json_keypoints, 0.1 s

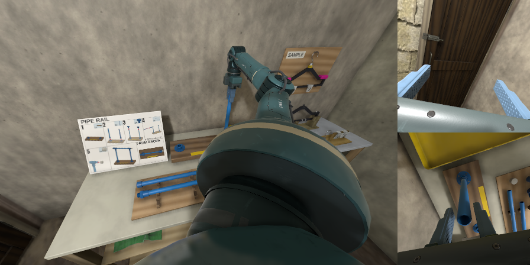R 270 -755 1160, 1 1 -100, -63 78 0, 34. L 430 471 1386, 98 18 -7, 19 -98 11, 110. Base. Head -60 37. Camera 73 -75 1441, 40 -70 -60, -87 -50 0
{"right": {"points": [269.0, -755.7, 1279.7, 286.6, -775.8, 1159.6, 252.7, -734.0, 1159.7]}, "left": {"points": [312.3, 448.9, 1394.6, 442.3, 407.3, 1393.5, 417.7, 534.2, 1379.0]}, "base": [0.0, 0.0, 0.000], "head": [-1.047, 0.639]}

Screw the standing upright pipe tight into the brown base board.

{"right": {"points": [269.5, -756.2, 1279.9, 294.6, -765.5, 1159.9, 244.8, -744.9, 1160.0]}, "left": {"points": [312.2, 448.8, 1394.7, 442.2, 407.3, 1393.6, 417.6, 534.1, 1379.1]}, "head": [-1.044, 0.640]}
